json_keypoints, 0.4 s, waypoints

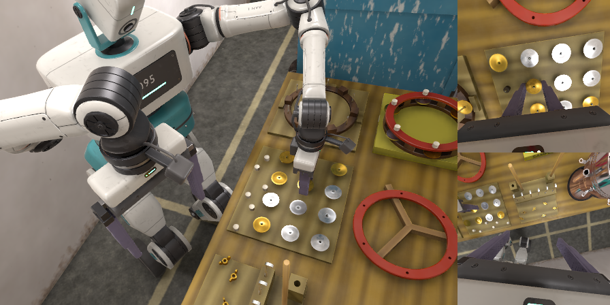R 470 -200 318, 0 0 -100, 0 -100 0, 128. L 495 180 22, 0 0 -100, 37 -93 0, 42. Base. Camera 782 -298 820, -50 41 -76, 72 69 -11
{"right": {"points": [470.1, -200.1, 438.1, 470.2, -126.0, 318.1, 469.9, -274.0, 318.0]}, "left": {"points": [494.6, 179.9, 142.3, 506.3, 150.8, 22.4, 483.2, 208.6, 22.2]}, "base": [0.0, 0.0, 0.000]}

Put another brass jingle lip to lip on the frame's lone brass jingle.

{"left": {"points": [493.0, 181.7, 162.2, 504.2, 153.8, 42.3, 482.1, 209.1, 42.2]}}
